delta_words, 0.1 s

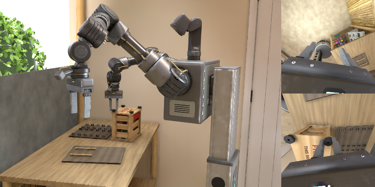R -164 412 2019, 0 100 0, -100 0 1, 27. L -205 236 1097, 1 100 0, -62 1 78, 80. Base. Camera 618, 0 15 99, 100 -2 0

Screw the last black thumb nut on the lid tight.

R down 1 cw 30 close 27 L right 0 B500500500
